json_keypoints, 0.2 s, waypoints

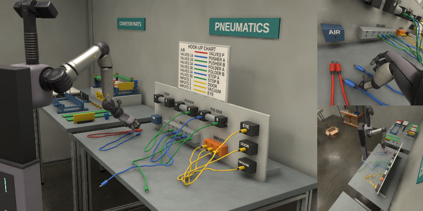R 421 -351 895, 50 1 -87, 2 -100 0, 22, tips 14 14 91, 14 62 92, 6 36 62, -8 34 56. Base. Camera -1214 -1454 1488, 84 49 -23, 50 -87 1
{"arm": {"points": [360.9, -352.6, 999.3, 420.6, -330.3, 895.5, 421.4, -372.3, 895.4], "thumb": [13.7, 14.3, 90.9], "index": [13.9, 61.5, 91.6], "middle": [5.6, 36.3, 62.2], "ring": [-8.2, 34.2, 55.5]}, "base": [0.0, 0.0, 0.000]}

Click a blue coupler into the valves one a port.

{"arm": {"points": [361.2, -352.7, 999.2, 420.8, -332.7, 895.4, 421.5, -369.9, 895.3], "thumb": [14.1, 18.2, 90.6], "index": [14.3, 59.8, 91.4], "middle": [5.6, 36.3, 62.4], "ring": [-8.2, 34.1, 54.8]}, "base": [-0.1, -0.1, 0.000]}
